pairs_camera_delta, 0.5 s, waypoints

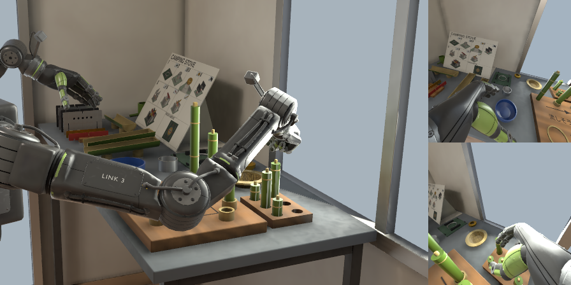R 118 10 1494, -42 59 69, 75 -21 63, 40, tips 15 19 125, 23 74 126, 6 74 125, -10 40 66, -21 39 59. L -360 -111 1731, 56 81 -19, -57 20 -80, 96, tips 15 12 123, 21 -106 124, 4 -106 125, -13 -107 122, -28 -104 102. Base. Camera 582, 2 -96 -27

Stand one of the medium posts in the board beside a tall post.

R: position x=+10 y=+24 z=+11 rotation rx=+1.0 ry=+0.1 rz=-0.2 thumb thumb_x=+0 thumb_y=+0 thumb_z=+0 index index_x=-1 index_y=+0 index_z=+0 middle middle_x=+0 middle_y=+0 middle_z=+0 ring ring_x=+0 ring_y=+0 ring_z=+0 little little_x=+0 little_y=+0 little_z=+0 | L: position x=+0 y=+0 z=+0 | base forward=+0 left=+0 turn_left=+0.0
